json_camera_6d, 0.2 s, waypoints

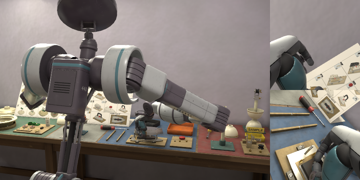R 37 291 1809, 0 98 18, -38 -17 91, 0, tips 24 46 132, 27 71 135, 9 54 91. L -215 -75 2068, 8 84 53, -24 53 -81, 39, tips 22 -17 145, 22 -99 147, 9 -54 92. Base. Camera 677, 0 -98 -20
{"right": {"position": [0.037, 0.291, 1.809], "rotation": [-0.926, 0.073, -0.371, -0.378, -0.170, 0.910], "gripper": 0.000, "thumb": [0.024, 0.046, 0.132], "index": [0.027, 0.071, 0.135], "middle": [0.009, 0.054, 0.091]}, "left": {"position": [-0.215, -0.075, 2.068], "rotation": [0.968, 0.056, -0.244, -0.236, 0.533, -0.813], "gripper": 0.039, "thumb": [0.022, -0.017, 0.145], "index": [0.022, -0.099, 0.147], "middle": [0.009, -0.054, 0.092]}, "base": [0.000, 0.000, 0.000]}

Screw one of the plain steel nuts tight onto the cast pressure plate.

{"right": {"position": [0.037, 0.292, 1.808], "rotation": [-1.000, 0.009, -0.011, -0.013, -0.184, 0.983], "gripper": 0.000, "thumb": [0.025, 0.050, 0.131], "index": [0.028, 0.068, 0.133], "middle": [0.009, 0.054, 0.089]}, "left": {"position": [-0.215, -0.075, 2.068], "rotation": [0.968, 0.057, -0.244, -0.236, 0.533, -0.813], "gripper": 0.039, "thumb": [0.022, -0.018, 0.146], "index": [0.022, -0.098, 0.147], "middle": [0.009, -0.054, 0.092]}, "base": [0.000, 0.000, 0.000]}
